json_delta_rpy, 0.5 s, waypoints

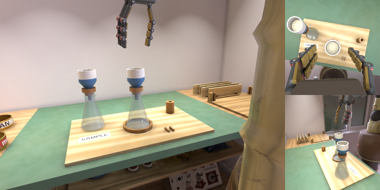R 485 336 339, 25 18 -95, 59 -81 0, 89. Camera -109 263 310, 96 9 -26, 8 -100 -3

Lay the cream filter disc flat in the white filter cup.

{"arm": {"position": {"x": -0.3, "y": 0.4, "z": -0.2}, "rotation": {"roll": 0.2, "pitch": -0.1, "yaw": 0.0}, "grip": 0.68}}
